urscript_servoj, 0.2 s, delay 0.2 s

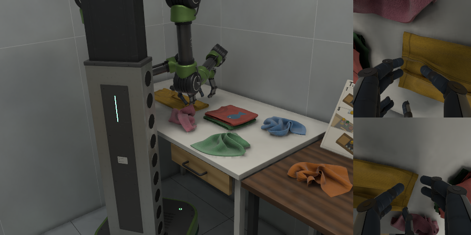R joints 12 -5 111 39 -107 108, 404 -227 848, -16 -1 -99, -25 -97 5, 30, tips 0 -23 145, 12 23 146, -12 24 146. L joints -61 5 97 -28 -107 -62, 323 -151 828, 3 -30 -95, 49 83 -25, 31, tips 0 24 145, 12 -24 147, -12 -23 147. Torso joints 649. Base. Camera -1365 -681 1479, 87 31 -38, 32 -95 -5
servoj([0.2057, -0.0818, 1.9358, 0.6886, -1.8745, 1.8853]) # right
rq_move(195) # right
set_thumb([0.000, -0.023, 0.145]) # right
set_index([0.012, 0.023, 0.146]) # right
set_middle([-0.012, 0.024, 0.146]) # right
servoj([-1.0672, 0.0937, 1.6961, -0.4859, -1.8693, -1.0808]) # left
rq_move(193) # left
set_thumb([0.000, 0.024, 0.145]) # left
set_index([0.012, -0.024, 0.147]) # left
set_middle([-0.012, -0.023, 0.147]) # left
set_torso([0.649])
set_base([0.000, 0.000, 0.0000])

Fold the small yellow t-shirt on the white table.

servoj([0.2016, -0.1444, 1.9661, 0.6733, -1.7519, 1.9802]) # right
set_thumb([0.000, -0.024, 0.145]) # right
set_middle([-0.012, 0.023, 0.146]) # right
servoj([-1.1580, 0.0968, 1.6896, -0.6090, -1.8747, -1.2370]) # left
rq_move(195) # left
set_index([0.012, -0.023, 0.147]) # left
set_middle([-0.012, -0.023, 0.146]) # left
set_base([0.000, 0.000, 0.0005])
